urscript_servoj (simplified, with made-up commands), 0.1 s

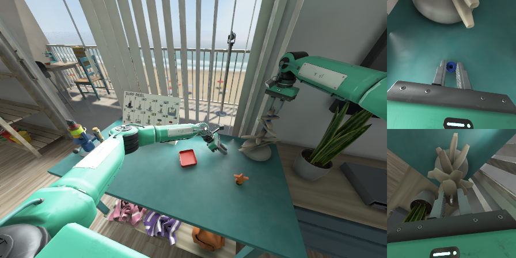R joints 109 17 -105 49 -71 94 -111, 796 -176 288, 0 0 -100, 61 79 0, 24. L joints 75 26 -92 71 -63 44 -55, 730 7 18, 9 -71 -69, -99 -13 1, 20. Torso joints 553. Base. Head 17 36. Camera 167 26 599, 75 24 -61, 29 -96 -1
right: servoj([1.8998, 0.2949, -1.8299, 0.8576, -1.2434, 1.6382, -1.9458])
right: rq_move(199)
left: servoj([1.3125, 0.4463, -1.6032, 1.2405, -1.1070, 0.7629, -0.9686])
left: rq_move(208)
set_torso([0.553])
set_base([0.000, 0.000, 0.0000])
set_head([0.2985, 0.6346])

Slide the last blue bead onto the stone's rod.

right: servoj([1.9001, 0.2956, -1.8319, 0.8610, -1.2459, 1.6374, -1.9418])
right: rq_move(134)
left: servoj([1.3121, 0.4453, -1.6035, 1.2388, -1.1072, 0.7632, -0.9694])
left: rq_move(255)
